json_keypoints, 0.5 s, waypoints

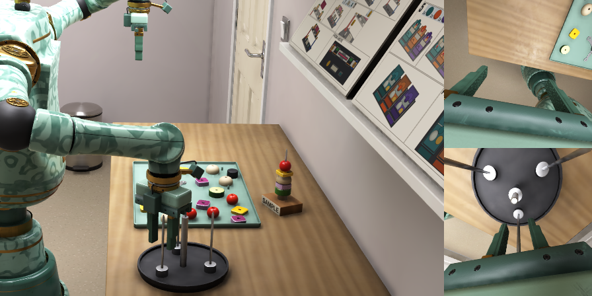R 388 -479 92, 0 0 -100, 74 -67 0, 37. L 348 342 302, 0 0 -100, 0 -100 0, 110. Base. Camera 312 -1795 771, 13 93 -34, 99 -12 5
{"right": {"points": [387.6, -479.2, 212.1, 366.8, -459.4, 92.1, 409.4, -498.1, 92.1]}, "left": {"points": [347.7, 341.9, 422.5, 347.6, 276.9, 302.5, 347.5, 406.9, 302.5]}, "base": [0.0, 0.0, 0.000]}

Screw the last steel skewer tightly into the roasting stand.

{"right": {"points": [371.1, -502.4, 209.6, 365.1, -462.4, 93.0, 410.5, -497.8, 92.7]}, "left": {"points": [347.9, 342.1, 422.3, 347.9, 277.1, 302.3, 347.7, 407.1, 302.3]}, "base": [0.2, 0.0, 0.000]}
